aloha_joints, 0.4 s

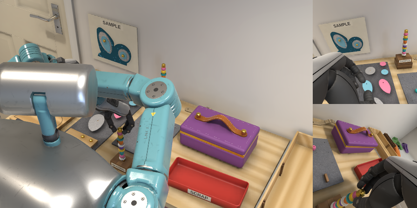R joints 119 -15 -98 83 93 -114 154, 426 61 174, 0 0 -100, 50 -87 0, 17, tips 15 31 124, 24 63 125, 6 63 126. L joints 48 60 -12 127 61 -87 72, 512 281 220, 18 -47 -87, -94 -35 0, 10, tips 18 -29 106, 18 -65 108, 6 -44 74. Torso joints 227. Base. Camera -341 -551 1026, 68 41 -61, 52 -85 0
[0.844, 1.048, -0.206, 2.223, 1.072, -1.514, 1.257, 0.11, 0.018, -0.029, 0.106, 0.018, -0.065, 0.108, 0.006, -0.044, 0.074, 2.081, -0.267, -1.703, 1.452, 1.629, -1.987, 2.687, 0.18, 0.015, 0.031, 0.124, 0.024, 0.063, 0.125, 0.006, 0.063, 0.126, 0.227, 0.000, 0.000, 0.000]

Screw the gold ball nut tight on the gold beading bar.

[0.845, 1.047, -0.207, 2.223, 1.072, -1.515, 1.257, 0.11, 0.018, -0.029, 0.107, 0.018, -0.065, 0.107, 0.006, -0.044, 0.074, 2.107, -0.132, -1.689, 1.744, 1.421, -1.818, 2.336, 0.18, 0.015, 0.031, 0.124, 0.024, 0.064, 0.125, 0.006, 0.063, 0.126, 0.227, 0.000, 0.000, 0.000]
